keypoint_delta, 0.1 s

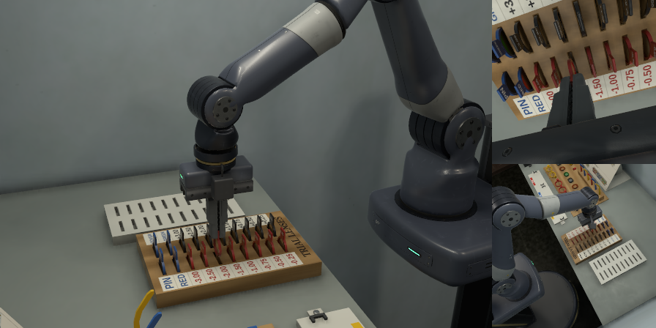R -48 521 885, 0 100 0, 95 0 32, 2. Camera 609, 0 41 91, 100 0 0

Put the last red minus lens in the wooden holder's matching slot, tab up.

R500507501503499502495499499
